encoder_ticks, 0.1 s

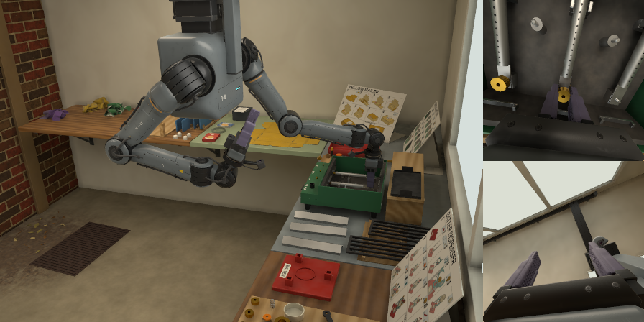R joints -53 -1 -4 136 -12 70 -3, 233 -201 543, 45 2 89, -19 98 7, 94. L joints 26 8 19 55 7 -82 -28, 538 439 83, 0 0 -100, 0 100 0, 22. Torso joints 698. Base. Camera 666 -1397 932, -34 86 -38, 94 35 -5
1445,2034,1998,3594,1911,2844,2012,94,2343,2144,2268,2671,2130,1114,1729,22,698,0,0,2048

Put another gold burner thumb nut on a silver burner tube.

1445,2034,1998,3594,1912,2844,2012,94,2337,2163,2265,2671,1992,1113,1587,12,698,0,0,2048
